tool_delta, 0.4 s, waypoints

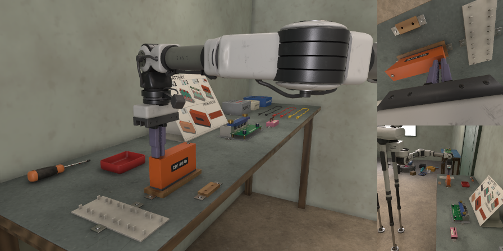R -76 216 677, 0 100 0, -60 0 -80, 7. Base. Camera 323, 0 22 98, 100 1 0

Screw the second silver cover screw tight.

R500500500500500496515 B500500500
